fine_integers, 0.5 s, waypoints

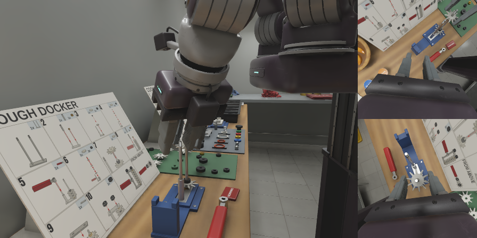R 328 116 142, 17 51 -85, 95 -31 0, 54. L 312 347 213, 30 -44 -84, -83 -56 -1, 32. Base. Camera 246 719 326, 16 -97 -19, -99 -16 -2
32801,11627,14250,-22222,-16084,-6449,5386,31188,34705,21343,24616,-13130,7227,3214,0,0,0

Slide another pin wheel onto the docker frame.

32851,11593,13595,-22232,-16088,-6437,4156,31201,34717,21333,24618,-13133,7225,3214,4,-11,4
